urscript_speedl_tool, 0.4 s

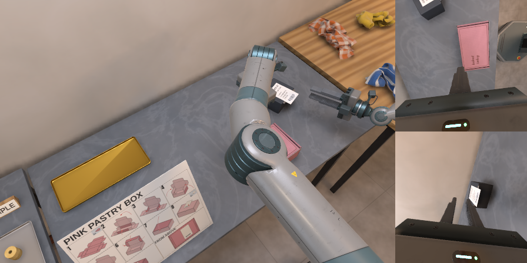R 457 899 791, -77 17 61, 13 99 -11, 30. L 166 808 609, 0 100 0, 59 0 -81, 0. Base. Camera 1057, -2 83 56, 100 2 0

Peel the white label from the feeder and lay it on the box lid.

speedl(in_tool([0.000, 0.079, 0.033, 0.00, 0.00, 0.00]), a=5) # right
rq_move(195) # right
speedl(in_tool([0.000, 0.000, 0.000, 0.00, 0.00, 0.00]), a=5) # left
rq_move(255) # left
set_base([0.000, 0.000, 0.000])
